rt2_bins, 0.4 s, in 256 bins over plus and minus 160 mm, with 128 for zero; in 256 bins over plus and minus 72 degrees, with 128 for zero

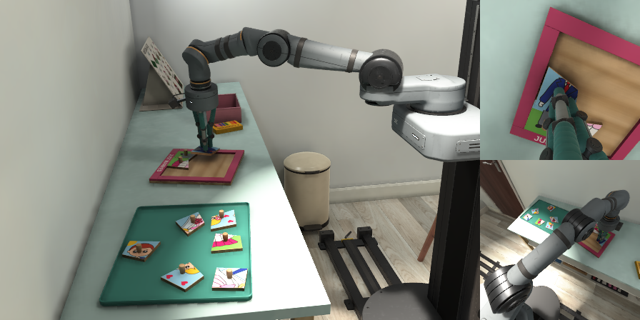R 688 -253 58, -1 -14 -99, -76 65 -8, 12. Base. Camera 691 1243 614, -7 -92 -38, -99 9 -5

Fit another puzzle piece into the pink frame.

0 130 128 117 126 128 128 235 128 128 128
